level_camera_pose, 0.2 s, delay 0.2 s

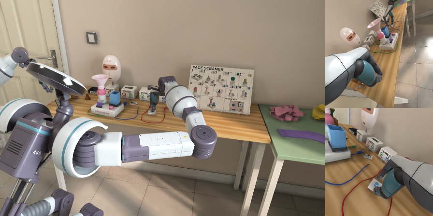R -47 678 1371, -18 98 1, -22 -5 98, 15, tips 21 33 153, 23 82 155, 9 54 93. L -688 570 1370, -1 100 -2, -89 -1 -45, 0, tips 18 -49 152, 27 -64 155, 9 -55 85. Base. Camera 722, 1 44 90, 100 -3 0
R488669593482598501478495598015t500500500i500500500m500500500 L328642592499600498411499455000t500500500i500500500m500500500 B500500500

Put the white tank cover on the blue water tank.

R488672593482598501478495598015 L328643592t503498500i500501500m500500499
